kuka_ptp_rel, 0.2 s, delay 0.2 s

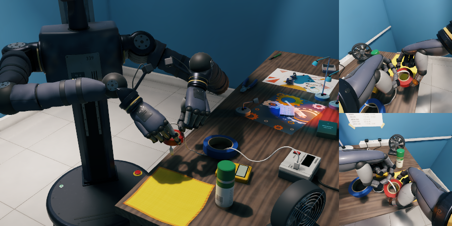R joints 88 2 -83 82 -118 53 -97, 545 228 109, -15 55 -82, 96 27 0, 37, tips 15 12 124, 15 81 126, 7 45 62, -10 43 56, -22 42 50. L joints 42 57 -19 114 69 -73 39, 549 254 123, 11 -42 -90, -99 6 -15, 0, tips 18 -39 106, 20 -51 108, 7 -45 63, -10 -43 56, -22 -41 51. Torso joints 485. Camera 1397 18 652, -86 21 -47, 24 97 -2

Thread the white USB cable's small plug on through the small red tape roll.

R: PTP_REL {A1 -0.11, A2 2.04, A3 -0.10, A4 3.65, A5 -0.91, A6 0.75, A7 1.78}
R: GRIP(21.2)
L: PTP_REL {A1 0.22, A2 -1.08, A3 -1.20, A4 -0.45, A5 -1.19, A6 -0.16, A7 0.28}
